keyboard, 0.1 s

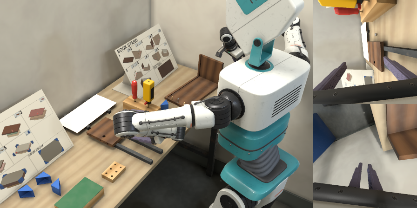R 465 993 1688, 45 87 21, -43 0 90, 19. L -117 1026 1239, -79 29 53, 27 96 -12, 128. Base. Camera 1947, 0 59 81, 100 0 0

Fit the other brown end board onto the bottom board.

L> a1 s1
